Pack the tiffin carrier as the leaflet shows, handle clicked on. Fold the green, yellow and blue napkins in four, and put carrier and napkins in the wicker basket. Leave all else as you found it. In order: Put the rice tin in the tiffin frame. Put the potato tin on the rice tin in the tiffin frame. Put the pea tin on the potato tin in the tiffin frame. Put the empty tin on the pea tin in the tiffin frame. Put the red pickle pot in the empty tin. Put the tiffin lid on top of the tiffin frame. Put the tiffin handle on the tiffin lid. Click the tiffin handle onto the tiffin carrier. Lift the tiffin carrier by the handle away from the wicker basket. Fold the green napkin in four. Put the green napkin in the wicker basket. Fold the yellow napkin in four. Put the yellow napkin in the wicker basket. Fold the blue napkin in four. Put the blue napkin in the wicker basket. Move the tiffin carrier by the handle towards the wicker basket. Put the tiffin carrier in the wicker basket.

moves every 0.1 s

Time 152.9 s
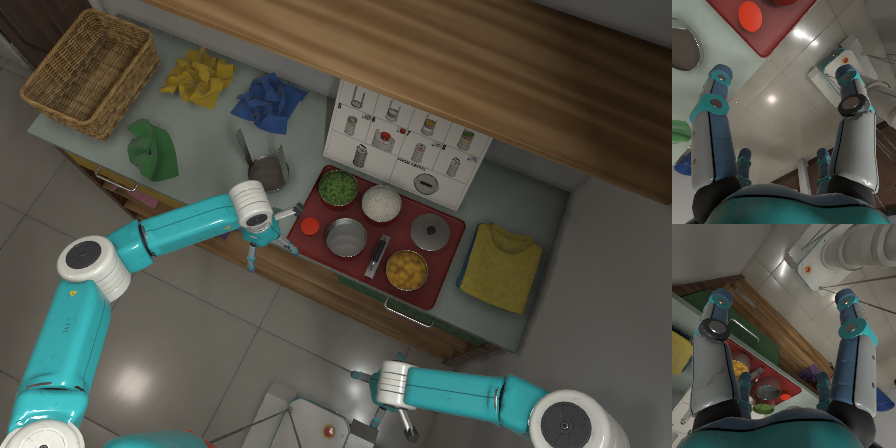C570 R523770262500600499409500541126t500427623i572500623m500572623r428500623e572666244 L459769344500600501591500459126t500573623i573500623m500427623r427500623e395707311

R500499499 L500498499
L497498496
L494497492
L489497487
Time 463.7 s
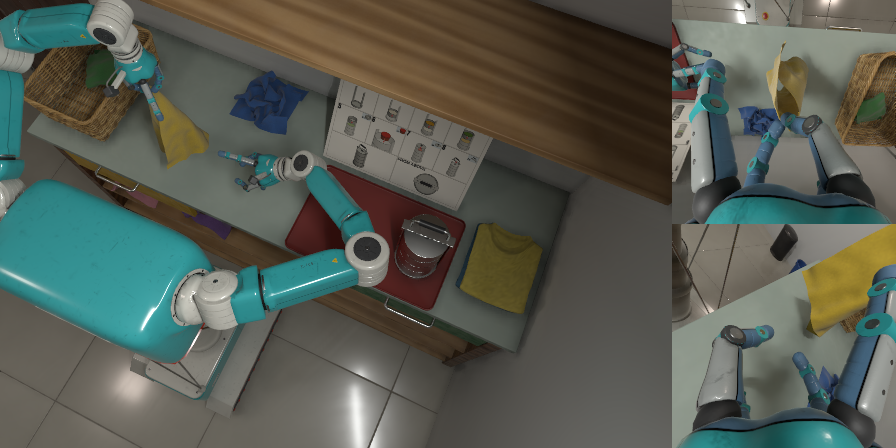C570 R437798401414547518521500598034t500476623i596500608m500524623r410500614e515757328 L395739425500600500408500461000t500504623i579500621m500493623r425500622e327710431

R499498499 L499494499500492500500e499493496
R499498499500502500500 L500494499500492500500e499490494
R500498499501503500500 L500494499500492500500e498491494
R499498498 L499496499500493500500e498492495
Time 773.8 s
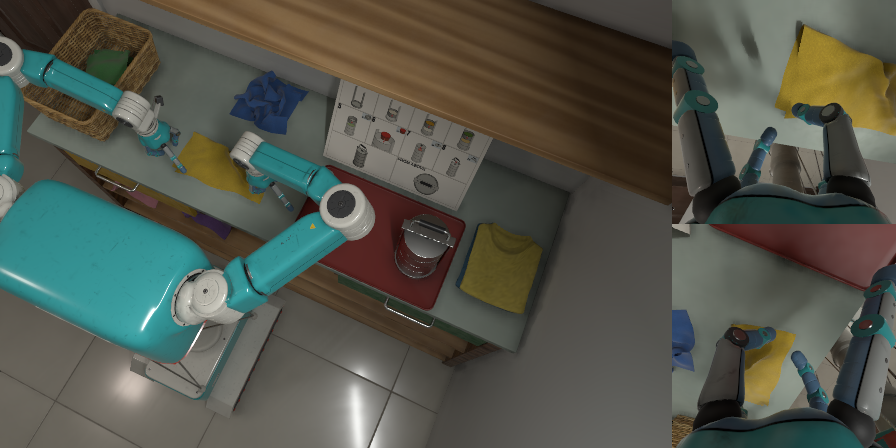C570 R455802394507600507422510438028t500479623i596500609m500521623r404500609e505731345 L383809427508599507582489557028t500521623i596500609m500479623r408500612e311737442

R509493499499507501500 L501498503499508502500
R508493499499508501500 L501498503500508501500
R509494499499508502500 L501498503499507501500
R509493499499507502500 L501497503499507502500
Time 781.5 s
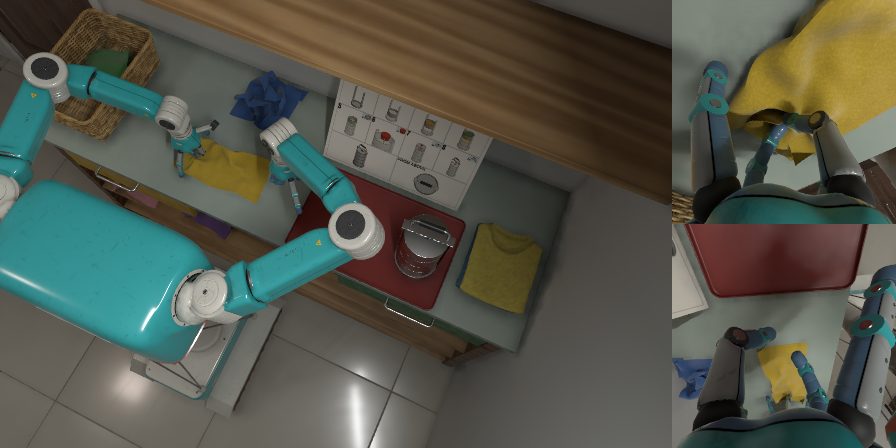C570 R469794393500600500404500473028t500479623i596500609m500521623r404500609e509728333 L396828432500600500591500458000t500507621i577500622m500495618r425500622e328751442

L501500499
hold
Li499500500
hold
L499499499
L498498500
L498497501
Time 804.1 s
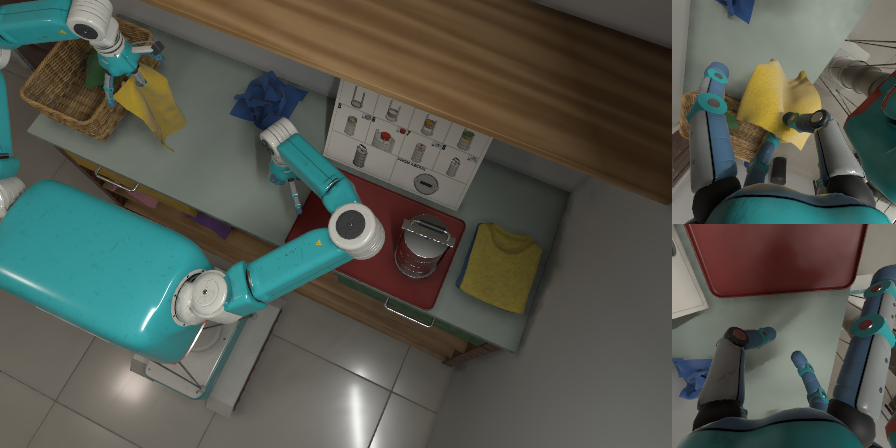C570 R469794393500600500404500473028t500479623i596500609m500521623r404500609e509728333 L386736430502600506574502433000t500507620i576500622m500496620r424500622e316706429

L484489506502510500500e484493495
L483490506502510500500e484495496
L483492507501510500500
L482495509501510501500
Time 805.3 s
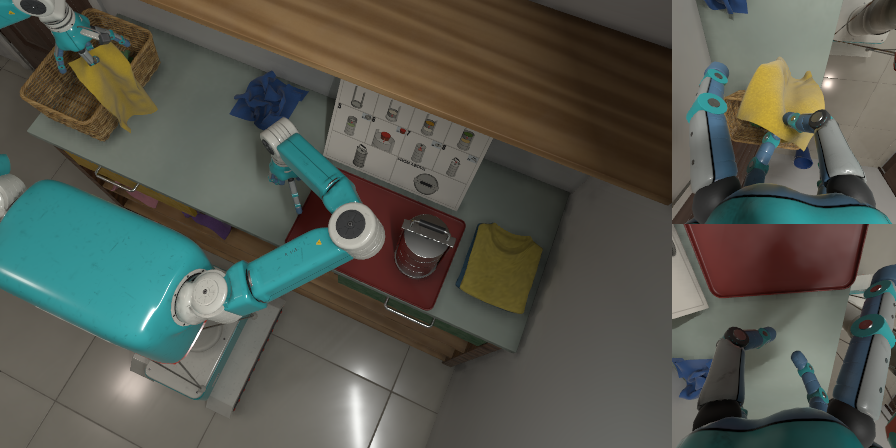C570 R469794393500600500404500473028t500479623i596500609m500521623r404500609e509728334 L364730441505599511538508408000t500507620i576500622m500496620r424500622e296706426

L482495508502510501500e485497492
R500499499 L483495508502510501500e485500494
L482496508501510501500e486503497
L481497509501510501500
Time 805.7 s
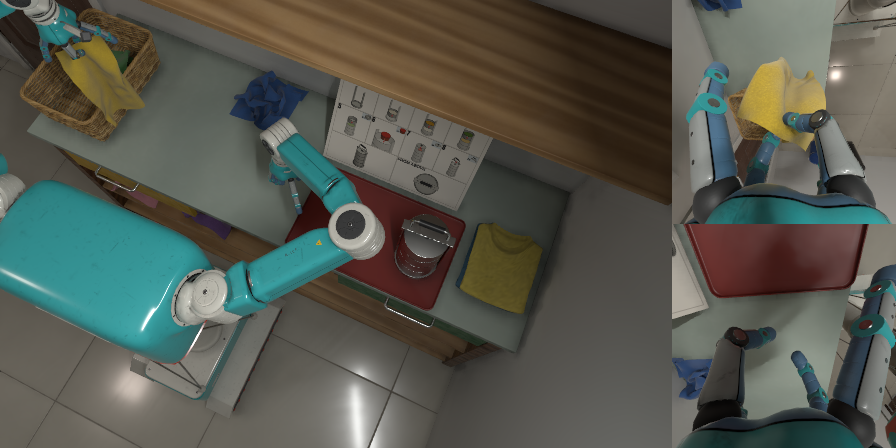C570 R469794393500600500404500473028t500479623i596500609m500521623r404500609e509728333 L356728445505599512524511403000t500507620i576500622m500496620r424500622e289705424

L482497509502509500500
L482498509502509501500
L481498509501510501500
L482499510501510501500
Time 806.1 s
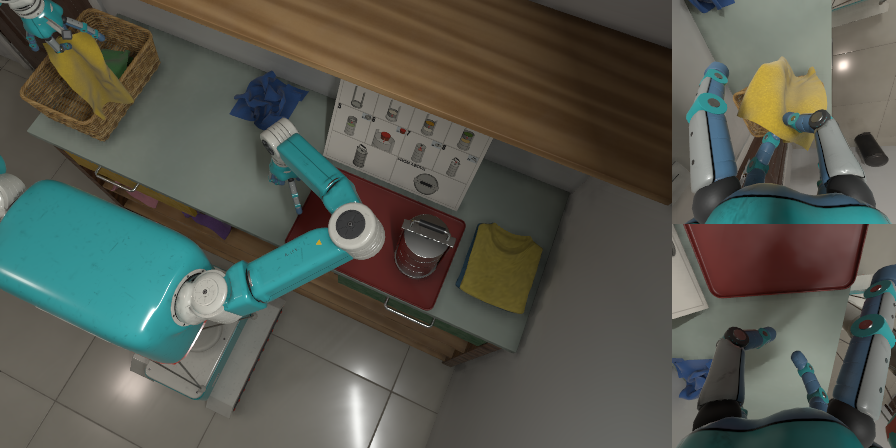C570 R469794393500600500404500473028t500479623i596500609m500521623r404500609e509728334 L348728450506599514509513401000t500507620i576500622m500496620r424500622e284708423

L482499510501509501500
L482499509501510501500
L482498509502510501500
L481498510502509502500
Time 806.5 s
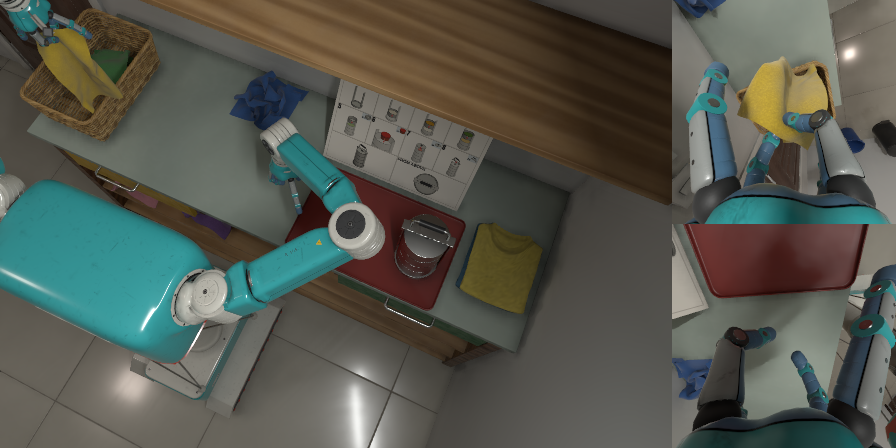C570 R469794393500600500404500473028t500479623i596500609m500521623r404500609e509728334 L341728455507599515495515401000t500507620i576500622m500496620r424500622e279711423

L481499510501510502500
L482499510501510501500
L482499510502510501500
L481499510502509501500
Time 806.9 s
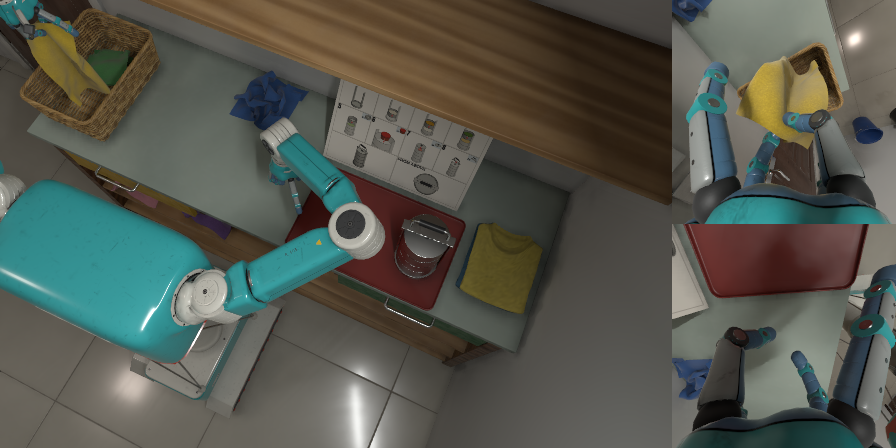C570 R469794393500600500404500473028t500479623i596500609m500521623r404500609e509728334 L333728460507598516480517404000t500507620i576500622m500496620r424500622e275713421

L481498510501509501500
L481499511501510501500
L481499511502510502500e492502495
L481499511502509502500e493501495
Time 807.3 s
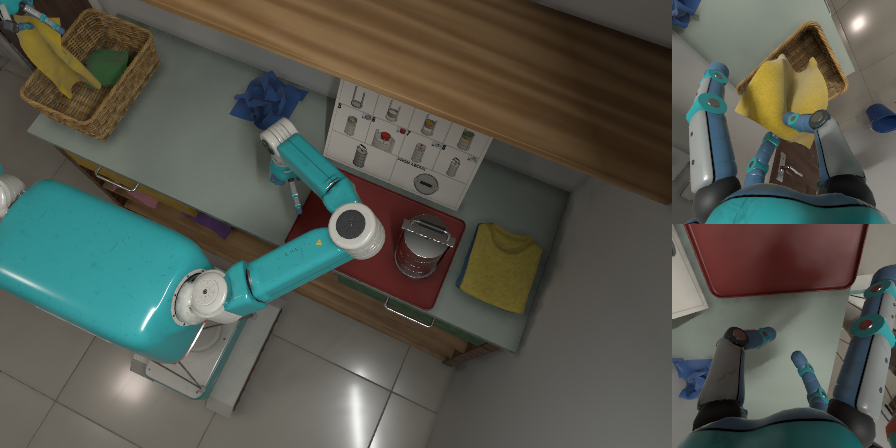C570 R469794393500600500404500473028t500479623i596500609m500521623r404500609e509728334 L325728465508598517466519408000t500507620i576500622m500496620r424500622e271715420

L482499511502509501500
L482500511502509501500
L484502510502509501500
L486504509502508501500
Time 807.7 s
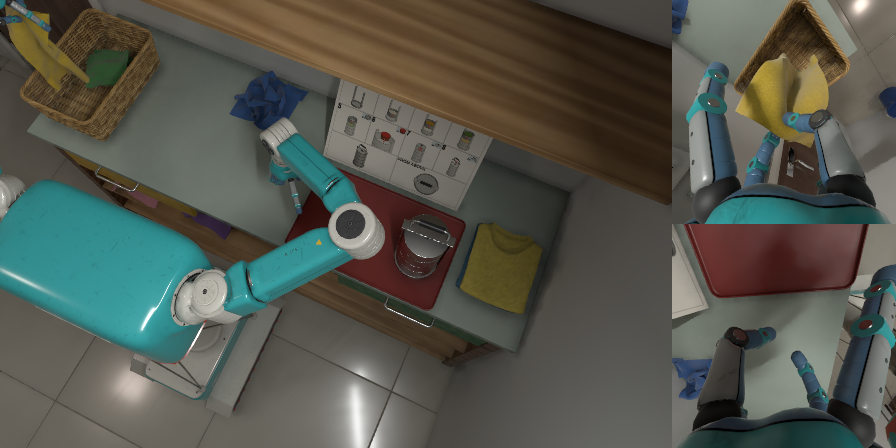C570 R469794393500600500404500473028t500479623i596500609m500521623r404500609e509728334 L317729470508598518453520414000t500507620i576500622m500496620r424500622e269716419

L489508508502506501500
L492511507501505501500
L496515505501504501500
L499518504502503500500
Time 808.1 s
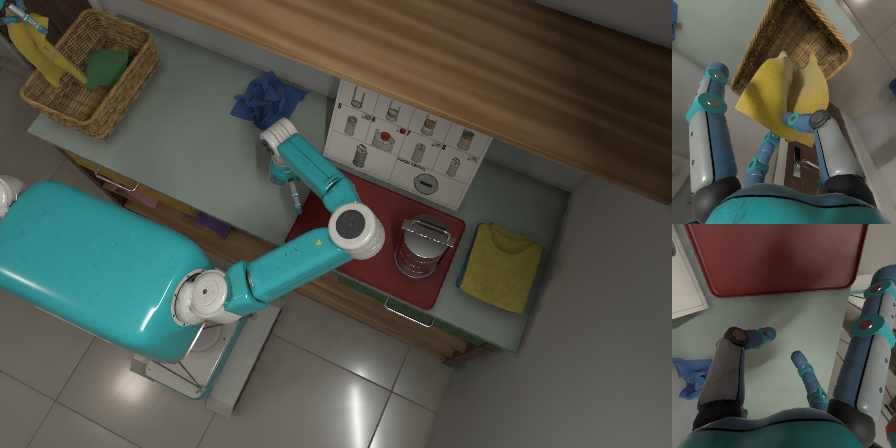C570 R469794393500600500404500473028t500479623i596500609m500521623r404500609e509728334 L314734474509598520446521419000t500507620i576500622m500496620r424500622e266719418

L500519503502503500500
L501520503501502500500
L502521503501502499500
L502521503501502499500
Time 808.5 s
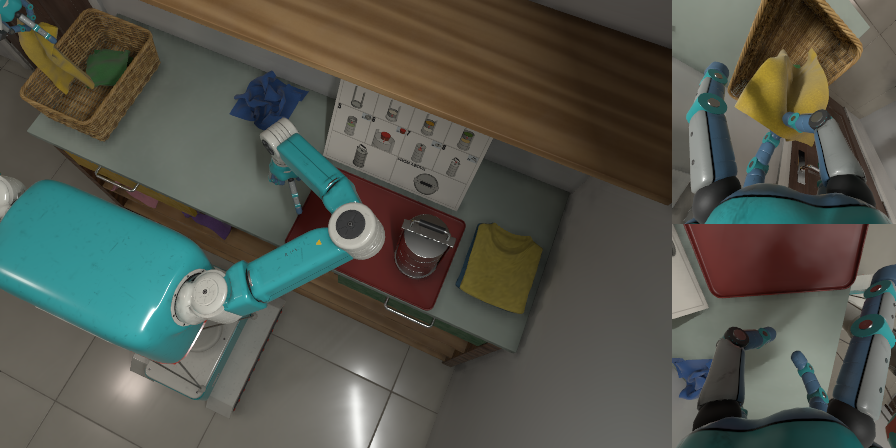C570 R469794393500600500404500473028t500479623i596500609m500521623r404500609e509728334 L315744476510597522443523421000t500507620i576500622m500496620r424500622e263722417

L501520503501502500500
L501520503501502500500
L501518503501502500500
L501514502
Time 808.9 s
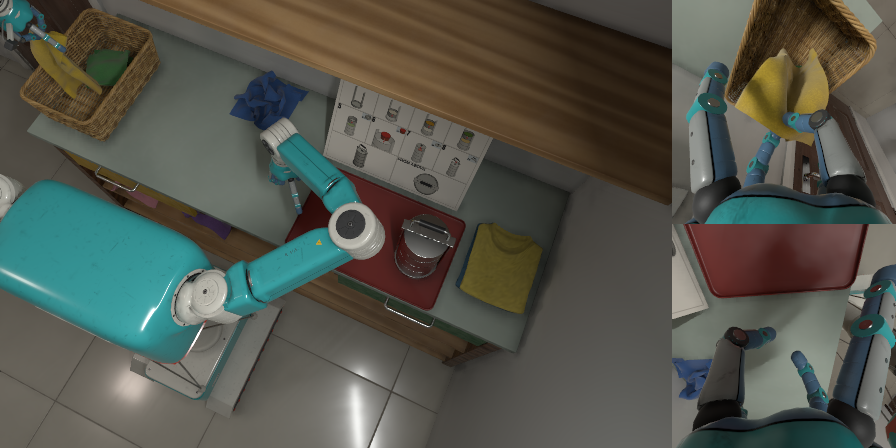C570 R469794393500600500404500473028t500479623i596500609m500521623r404500609e509728334 L315753477511597523441524423000t500507620i576500622m500496620r424500622e261724417

L500510501501501500500
L500507500
hold
hold
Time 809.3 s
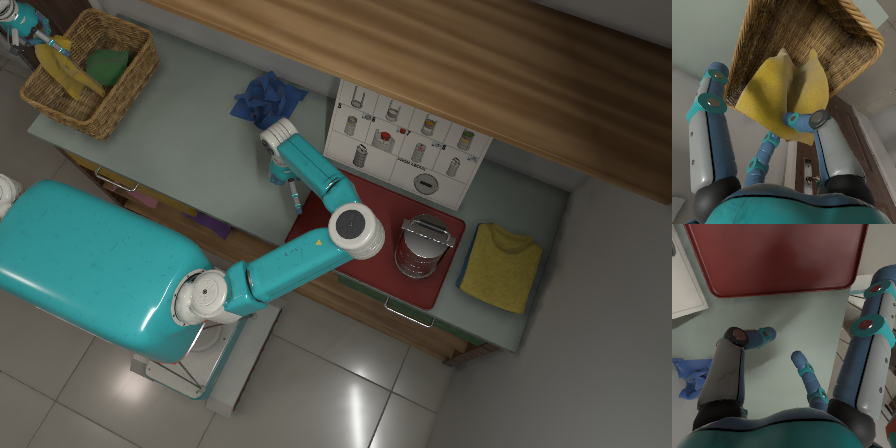C570 R469794393500600500404500473028t500479623i596500609m500521623r404500609e509728334 L316757478511597523440525424000t500507620i576500622m500496620r424500622e261725416

hold
hold
hold
hold
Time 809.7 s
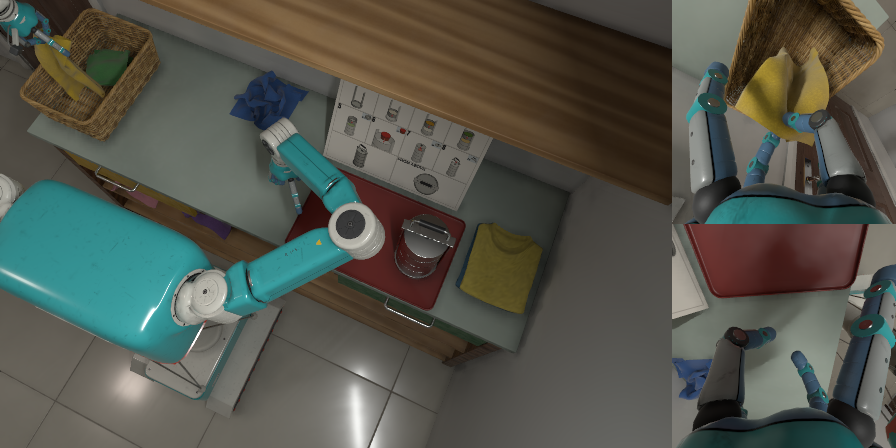C570 R469794393500600500404500473028t500479623i596500609m500521623r404500609e509728334 L316756478511597523440525424000t500507620i576500622m500496620r424500622e261725416

hold
L501501501
L501503502
L502506504
L502507505
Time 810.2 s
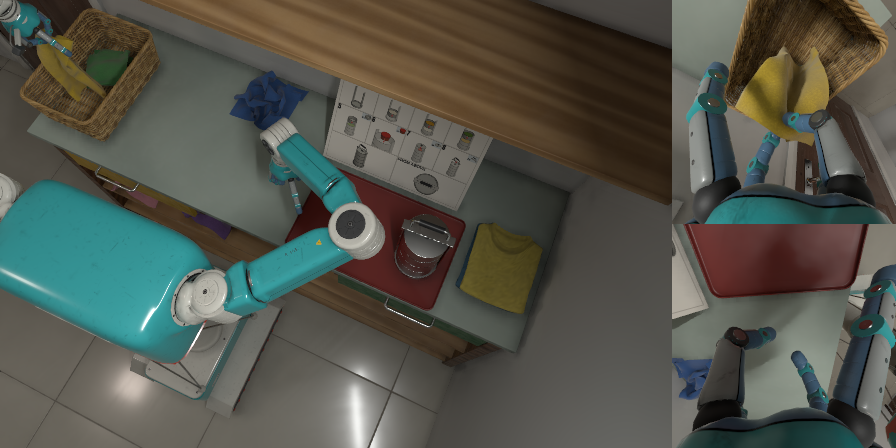C570 R469794393500600500404500473028t500479623i596500609m500521623r404500609e509728334 L316758479511597523440525424000t500507620i576500622m500496620r424500622e261726417

L503508506500499500500
L503509507
L504510508501499499500
L504509508501499499500
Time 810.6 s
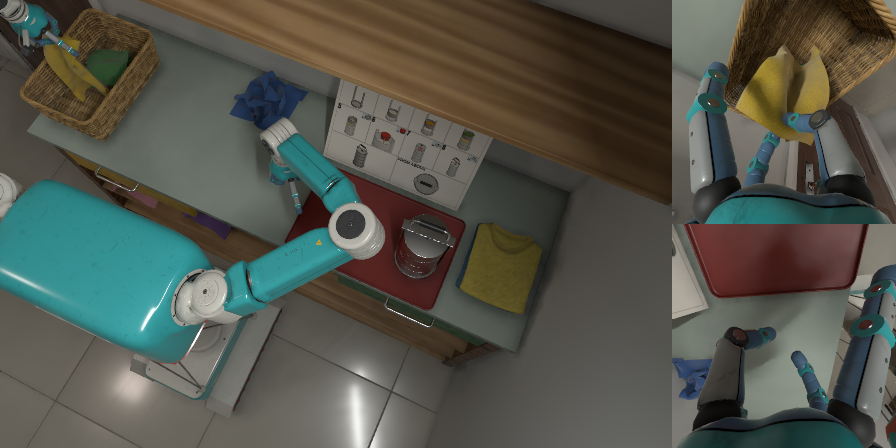C570 R469794393500600500404500473028t500479623i596500609m500521623r404500609e509728334 L318763482511597524441526423000t500507620i576500622m500496620r424500622e263727419

L504508509
L504507510500499500500
L504507510501498499500
L504506510
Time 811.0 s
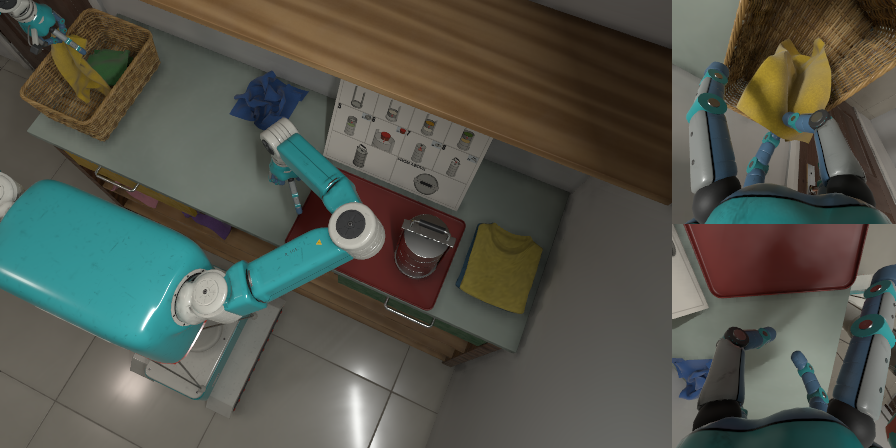C570 R469794393500600500404500473028t500479623i596500609m500521623r404500609e509728334 L320766487511596525443527422000t500507620i576500622m500496620r424500622e265728422

L504506510501499499500
L505506510
L505506510501499500500
L504506511501498500500
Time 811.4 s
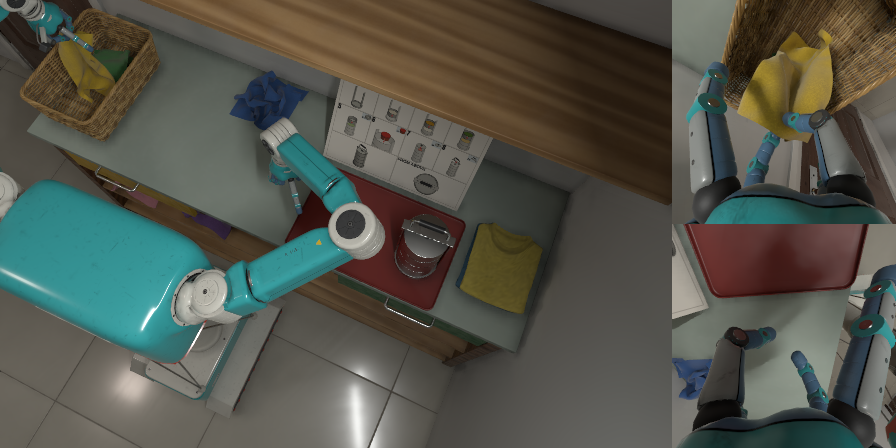C570 R469794393500600500404500473028t500479623i596500609m500521623r404500609e509728334 L322770492512596526445528421000t500507620i576500622m500496620r424500622e268730425

L504506511
L504506511501499499500
L505506510501498499500
L505505510
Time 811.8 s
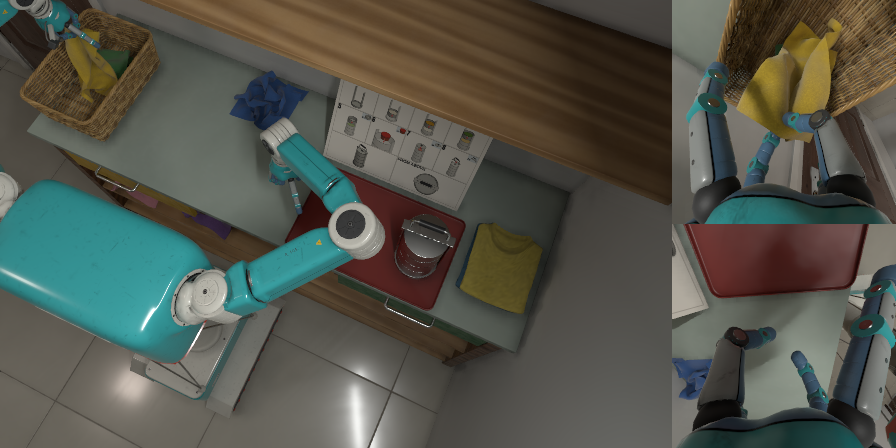C570 R469794393500600500404500473028t500479623i596500609m500521623r404500609e509728334 L324773497512596527447529420000t500507620i576500622m500496620r424500622e271731428

L505505511501499499500
L505505511501499499500
L504505511501499499500e509500506
L504505511501499499500
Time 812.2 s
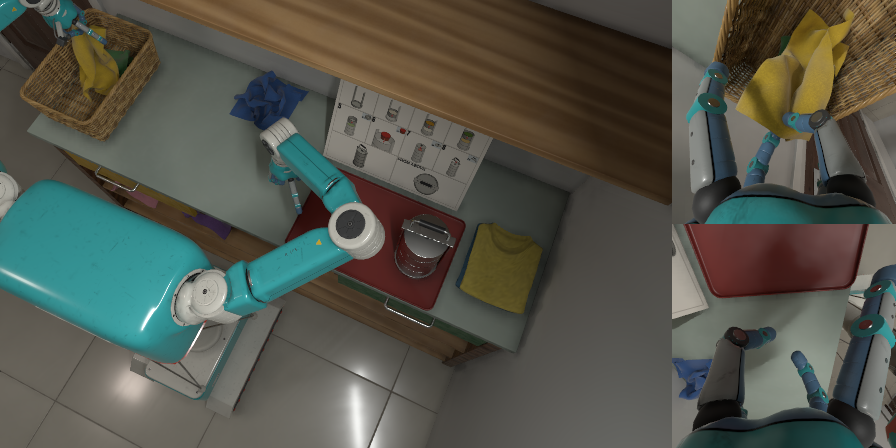C570 R469794393500600500404500473028t500479623i596500609m500521623r404500609e509728334 L326776502513595528449530420000t500507620i576500622m500496620r424500622e275732431

L505503511501498499500
L505504511
L505504511501499499500
L505504511501499499500
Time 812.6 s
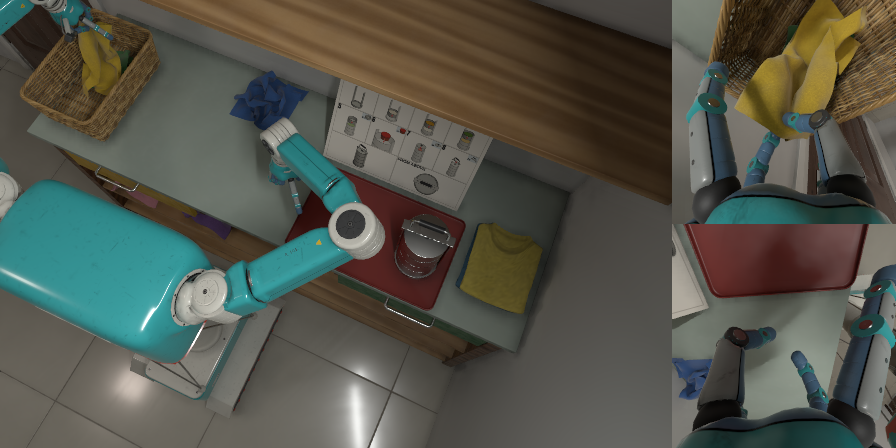C570 R469794393500600500404500473028t500479623i596500609m500521623r404500609e509728334 L329778507513595529451531419000t500507620i576500622m500496620r424500622e279734433

L505504511501499499500
L505504511501499499500
L505504511501498499500
L504505511
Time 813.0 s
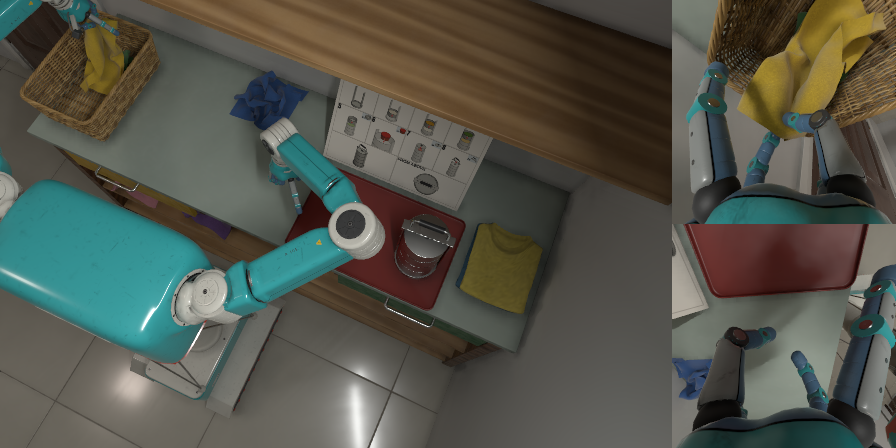C570 R469794393500600500404500473028t500479623i596500609m500521623r404500609e509728334 L331781512514594530453533418000t500507621i576500622m500496620r424500622e284736436

L504506510502499500500
L504506509502499499500
L504507508501498499500
L504508508501498499500
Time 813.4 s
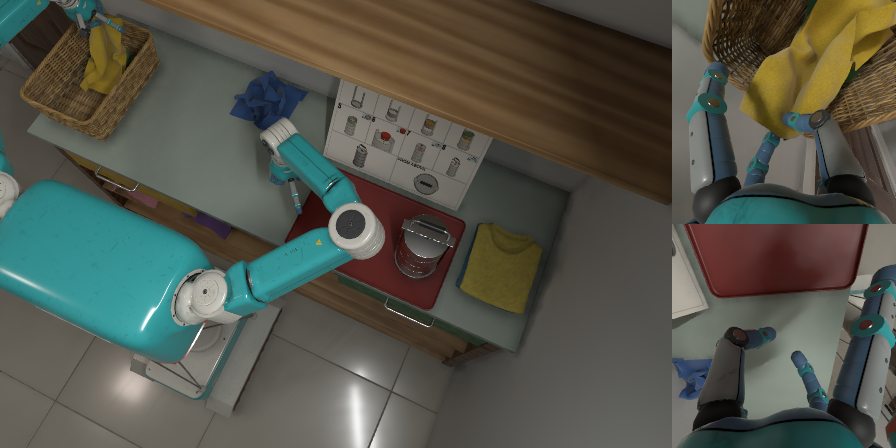C570 R469794393500600500404500473028t500479623i596500609m500521623r404500609e509728334 L333784517515594532455535418000t500507621i576500622m500496620r424500622e288738438

L503509507502499499500
L502509507502499499500
L502508505501499499500
L502507504501499499500
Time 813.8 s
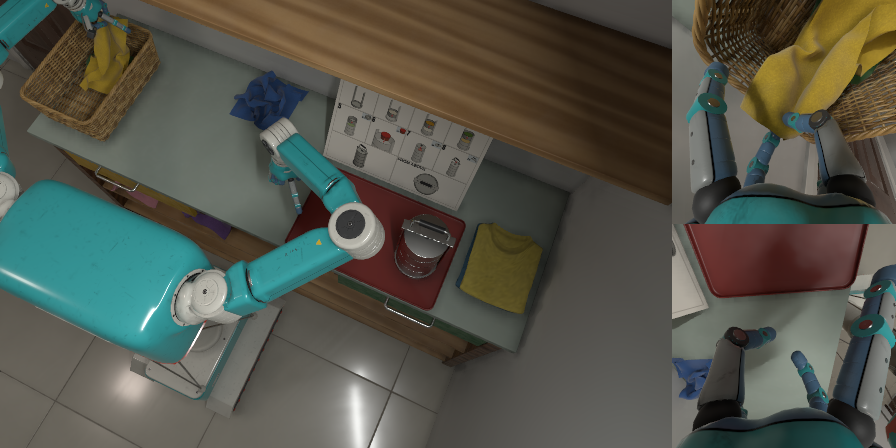C570 R469794393500600500404500473028t500479623i596500609m500521623r404500609e509728334 L335789520515593534457537418000t500507621i576500622m500496620r424500622e291741439

L501505503501499499500
L501503501
L501501500
hold
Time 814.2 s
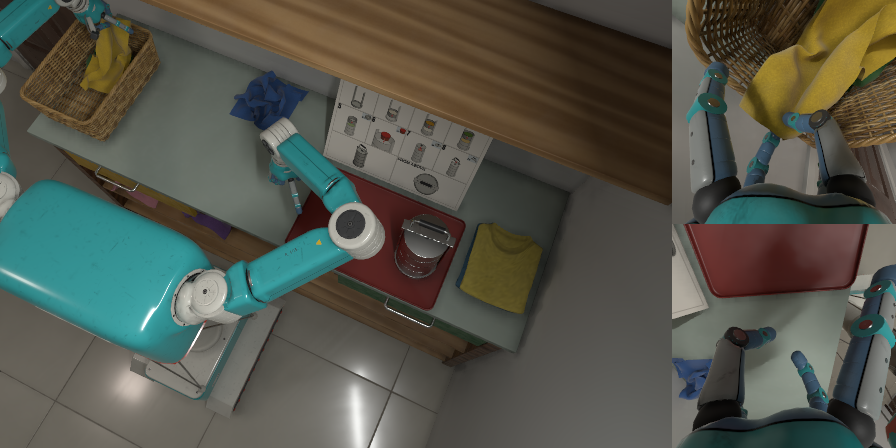C570 R469794393500600500404500473028t500479623i596500609m500521623r404500609e509728334 L335791521516593534458538418000t500507621i576500622m500496620r424500622e291742440

hold
L499498499
hold
hold
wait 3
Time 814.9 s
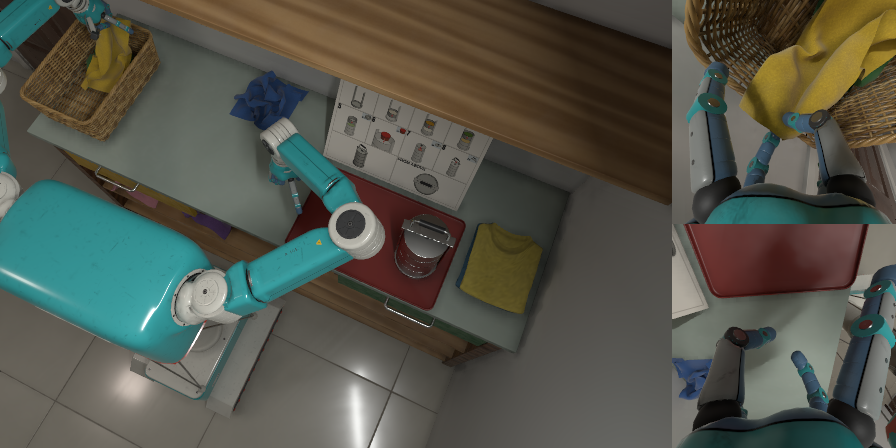C570 R469794393500600500404500473028t500479623i596500609m500521623r404500609e509728334 L335791521516593534458538418000t500507621i576500622m500496620r424500622e291742440

L499496497
L498493495
L497491492
L496489490499501501500
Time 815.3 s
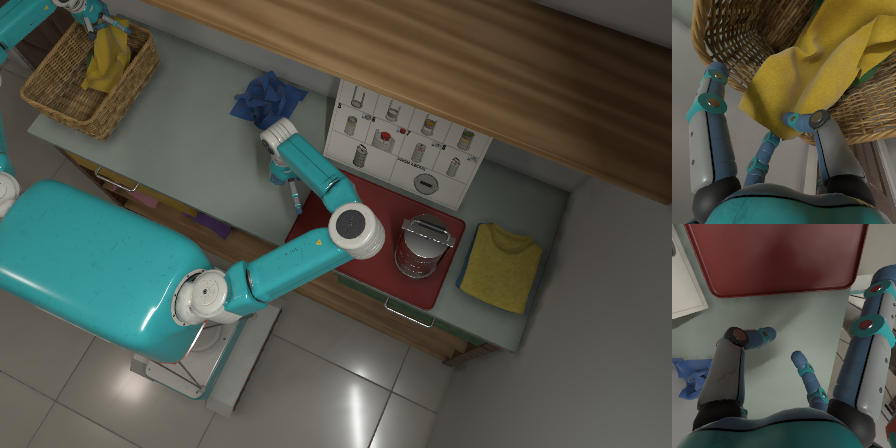C570 R469794393500600500404500473028t500479623i596500609m500521623r404500609e509728334 L334789519515593534458538418000t500507621i576500622m500496620r424500622e289741439

L495488489
L495487489499501501500
L495486488499502501500
L495486488
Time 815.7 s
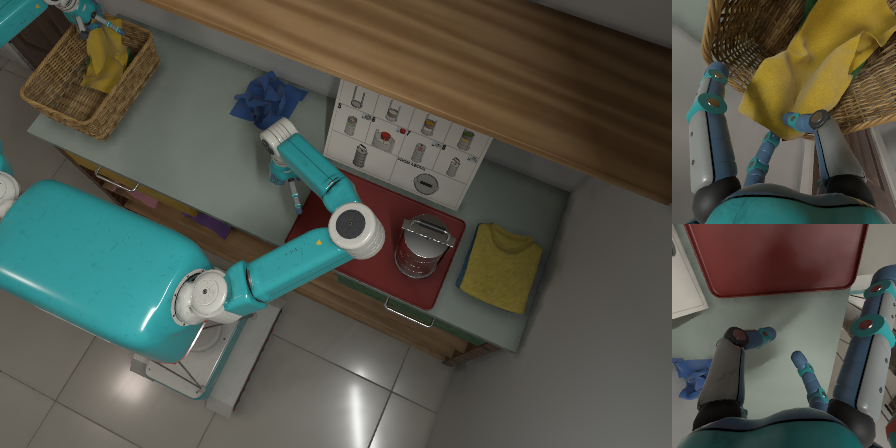C570 R469794393500600500404500473028t500479623i596500609m500521623r404500609e509728334 L332783514515593533455536418000t500507621i576500622m500496620r424500622e285738437

L495486488499501500500
L495486488499501501500
L496487488499502501500
L495487487
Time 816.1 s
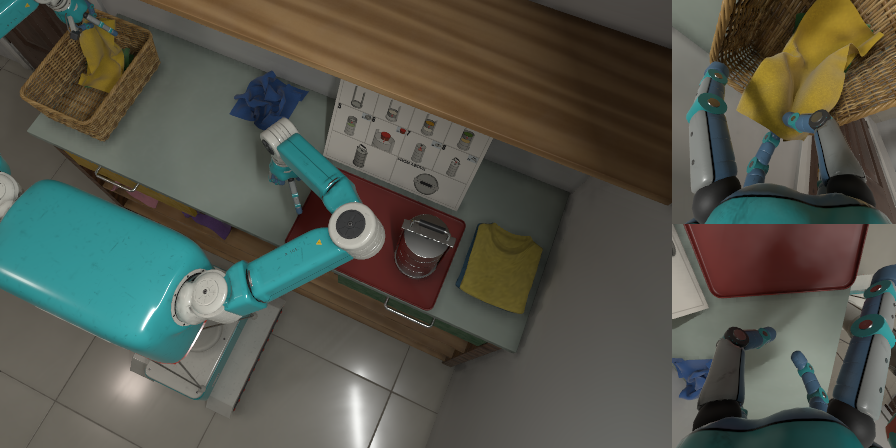C570 R469794393500600500404500473028t500479623i596500609m500521623r404500609e509728334 L330778509514594531453534419000t500507621i576500622m500496620r424500622e281735434

L495487487499501501500
L495487487499501501500
L497488486499502501500
L496488486499502501500
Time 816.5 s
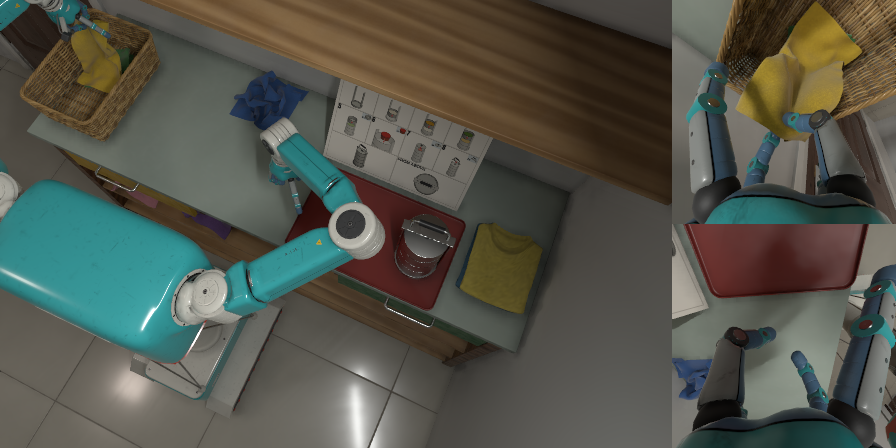C570 R469794393500600500404500473028t500479623i596500609m500521623r404500609e509728334 L328774504514595530451532419000t500507621i576500622m500496620r424500622e277733432

L496489486499502501500
L496489486499502501500
L496489486499502501500
L495488486499502501500
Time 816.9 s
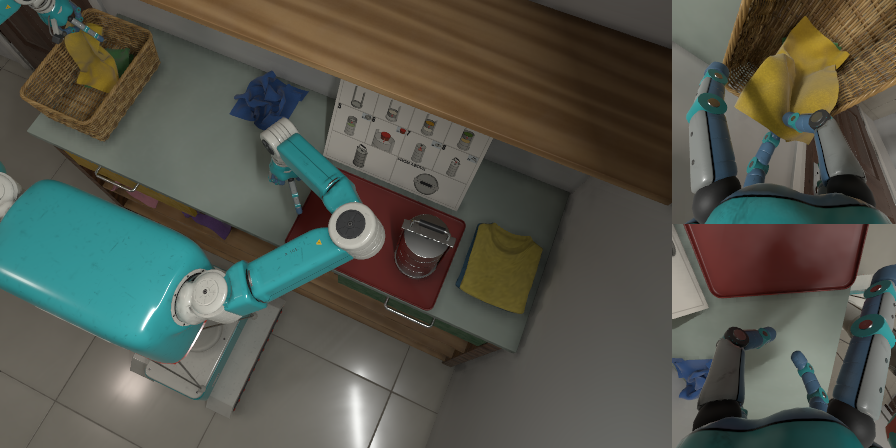C570 R469794393500600500404500473028t500479623i596500609m500521623r404500609e509728334 L327769498513595528448531420000t500507621i576500622m500496620r424500622e274730429

L496488486
L496488486499501501500
L496489486499502501500
L496490485499502501500
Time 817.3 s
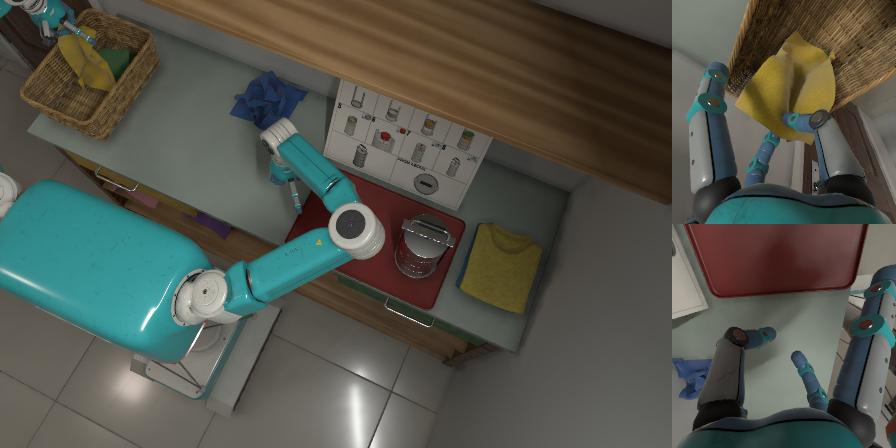C570 R469794393500600500404500473028t500479623i596500609m500521623r404500609e509728334 L325765492512596527446529421000t500507621i576500622m500496620r424500622e270729426

L497490485499502501500
L498490484
L498491484499502501500
L497492484
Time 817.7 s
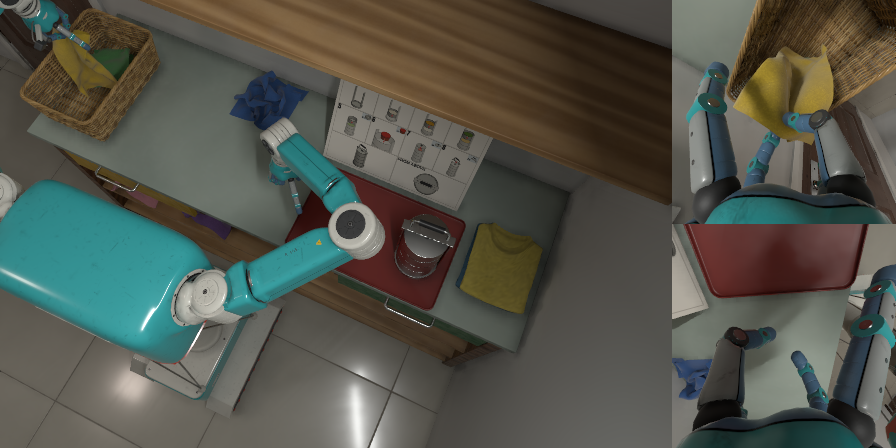C570 R469794393500600500404500473028t500479623i596500609m500521623r404500609e509728334 L324762486511596525443527422000t500507621i576500622m500496620r424500622e267727423

L497492484499501501500e494494492
L498492484499502501500
L499491483
L498492483499501500500
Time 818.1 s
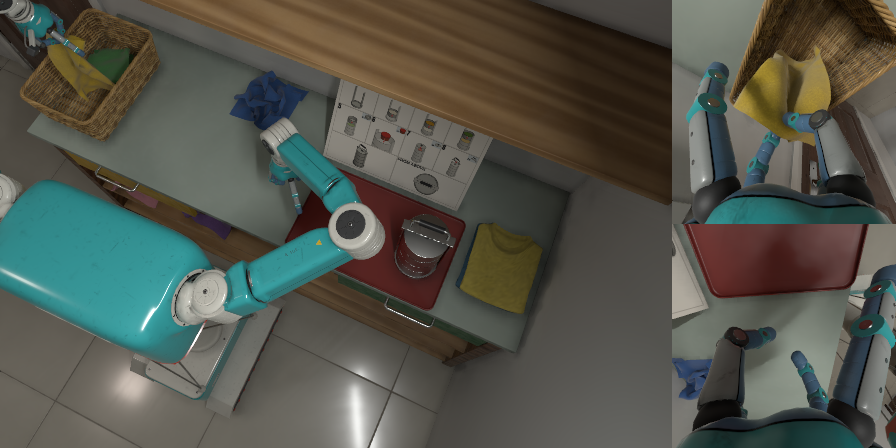C570 R469794393500600500404500473028t500479623i596500609m500521623r404500609e509728334 L323759479511596524442526423000t500507621i576500622m500496620r424500622e265725420

L498492484498502501500
L498492484
L499493486499501501500
L498494488
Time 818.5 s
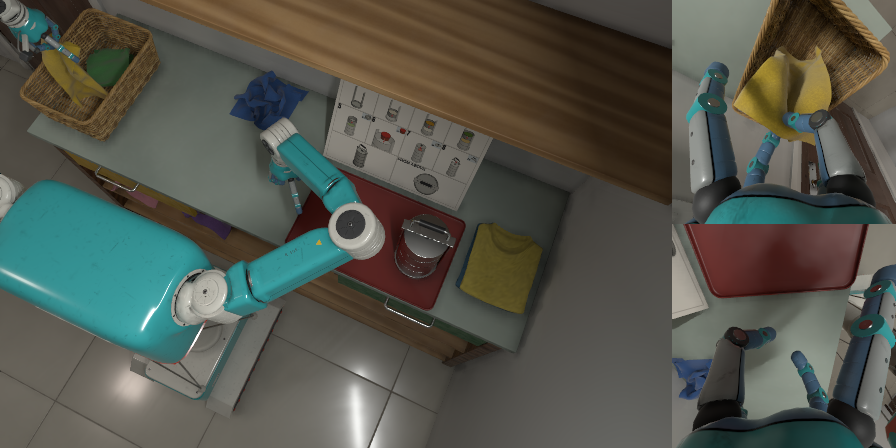C570 R469794393500600500404500473028t500479623i596500609m500521623r404500609e509728334 L322756473510597522440524424000t500507621i576500622m500496620r424500622e262724418

L498495491499501500500
L499496493
hold
hold
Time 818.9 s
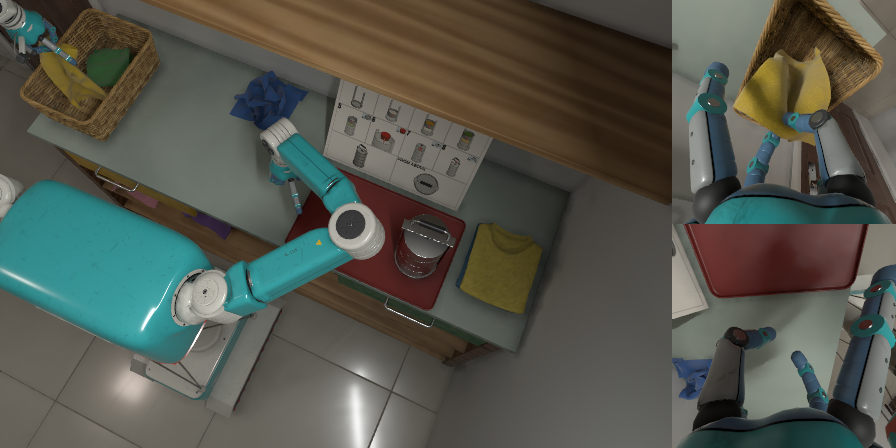C570 R469794393500600500404500473028t500479623i596500609m500521623r404500609e509728334 L322755470510597522439523424000t500507621i576500622m500496620r424500622e261724417

hold
hold
hold
hold
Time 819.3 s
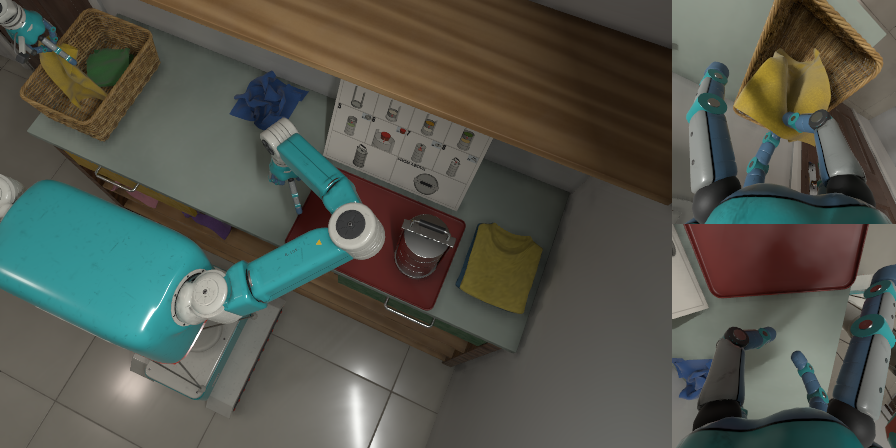C570 R469794393500600500404500473028t500479623i596500609m500521623r404500609e509728334 L322755471510597521439523424000t500507621i576500622m500496620r424500622e261724417

hold
hold
hold
L500499499
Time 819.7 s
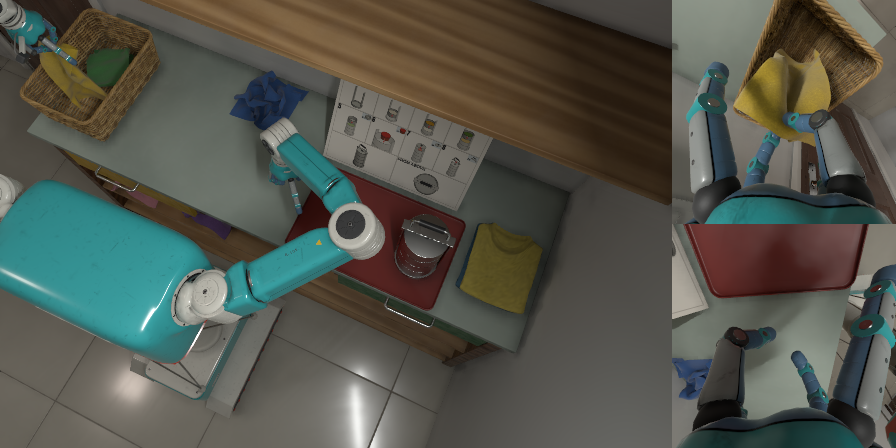C570 R469794393500600500404500473028t500479623i596500609m500521623r404500609e509728334 L322755471510597521439523424000t500507621i576500622m500496620r424500622e261724417

hold
hold
L500499500
L500501500501501500500
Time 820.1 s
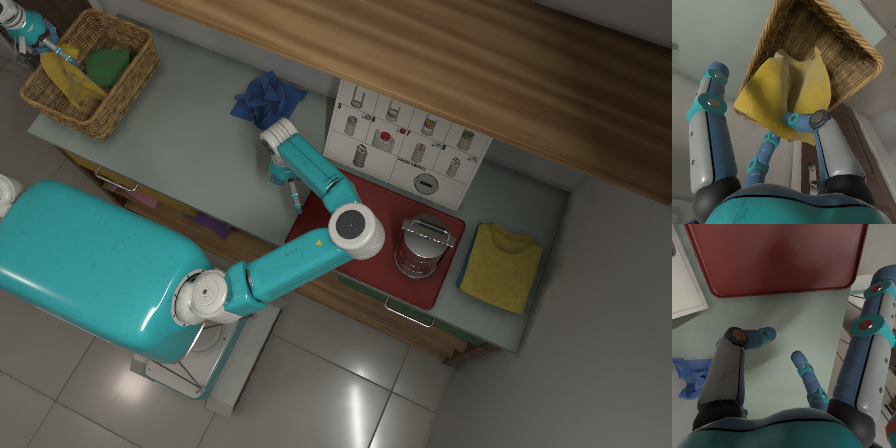C570 R469794393500600500404500473028t500479623i596500609m500521623r404500609e509728334 L322756471510597522439523424000t500507621i576500622m500496620r424500622e262724417

L500503501
L499506502500502501500
L499509503500502501500
L499510505501502501500
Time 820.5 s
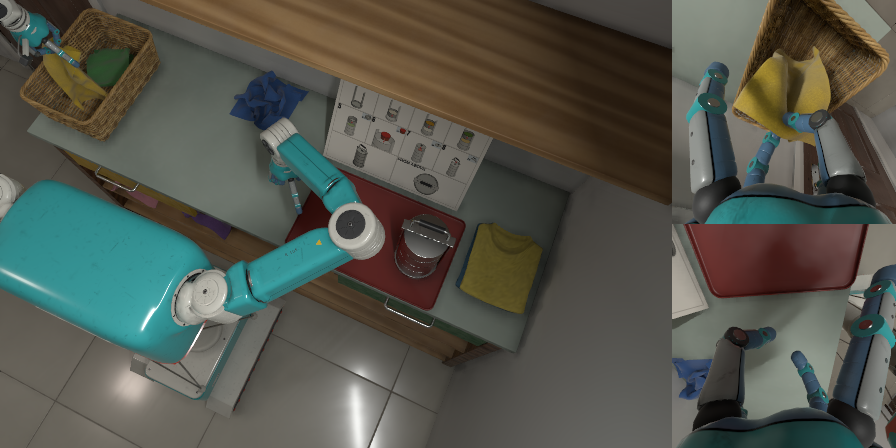C570 R469794393500600500404500473028t500479623i596500609m500521623r404500609e509728334 L322759472510597522437523426000t500507621i576500622m500496620r424500622e261725417

L499510506
L498509506
L498508508
L497508509501499499500
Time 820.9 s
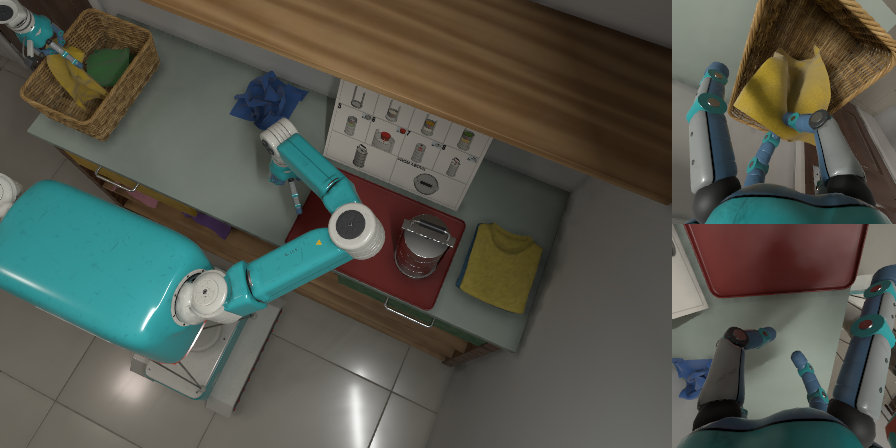C570 R469794393500600500404500473028t500479623i596500609m500521623r404500609e509728334 L321764476510597522436523427000t500507621i576500622m500496620r424500622e262726418

L497507510501498499500
L496506510501497499500
L496505510500497499500
L496505511500497499500
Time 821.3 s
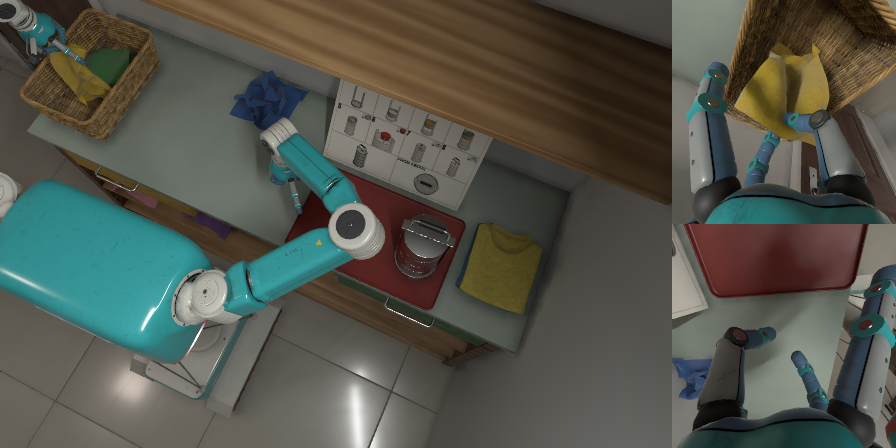C570 R469794393500600500404500473028t500479623i596500609m500521623r404500609e509728334 L320767481511597523440525424000t500507621i576500622m500496620r424500622e262728419

L496505512501497499500
L496505512501496499500
L496505511501496499500
L497505511501497499500
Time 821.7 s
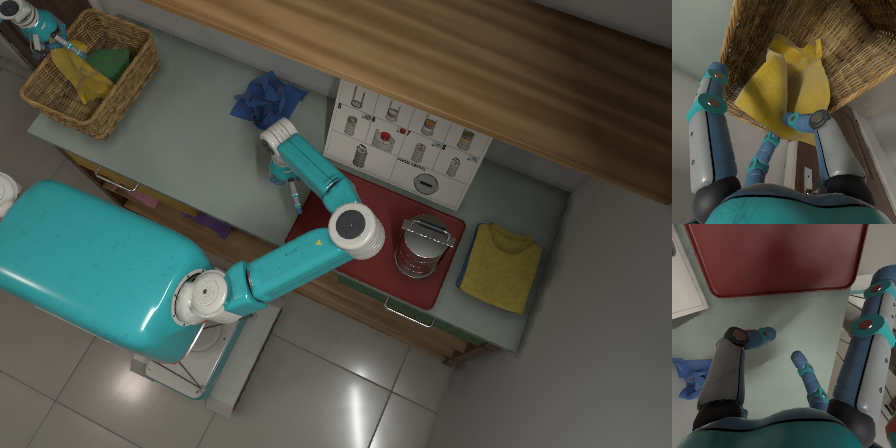C570 R469794393500600500404500473028t500479623i596500609m500521623r404500609e509728334 L318770486511596525444527421000t500507621i576500622m500496620r424500622e263729421

L497505511500497499500
L497505511500497499500
L498505512501497498500
L498504512501496498500
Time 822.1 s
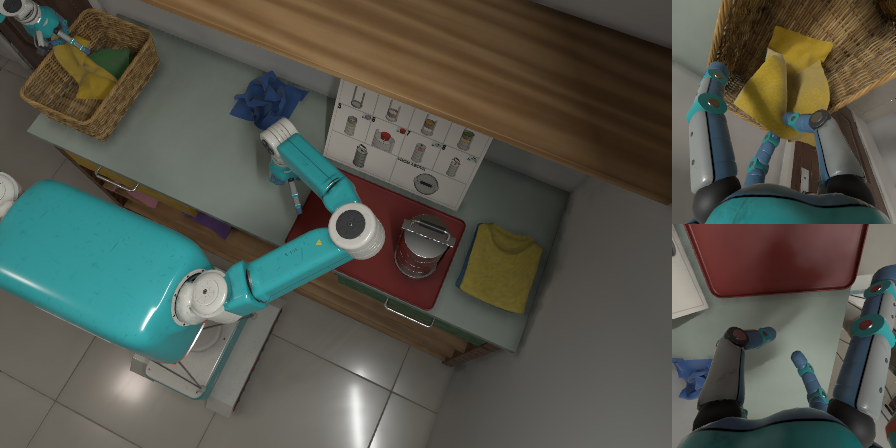C570 R469794393500600500404500473028t500479623i596500609m500521623r404500609e509728334 L318773492512596526449528419000t500507621i576500622m500496620r424500622e265730423

L498504512501496499500
L499505512501497499500e507499506
L500505512500497499500
L500503512500497499500
